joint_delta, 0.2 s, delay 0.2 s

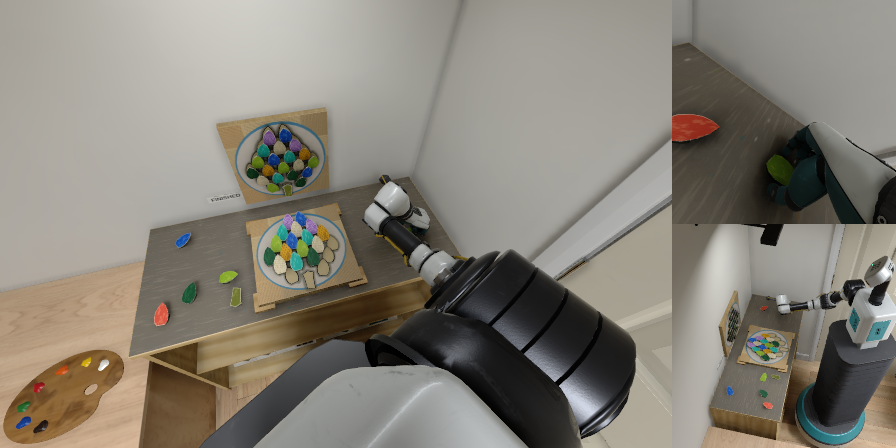R joints 3 34 72 1 -90 111, 302 -586 19, 1 2 -100, -46 -89 -3, 29, tips 15 16 124, 15 77 125, 6 43 74, -9 40 66, -21 39 60. Torso joints 451. Base. Head -40 52. Camera 48 -54 746, 47 -39 -79, -64 -77 0

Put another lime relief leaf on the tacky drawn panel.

R503495490495508500499t500502500i500498500m500500500r500500500l500500500 B500500500 E500500
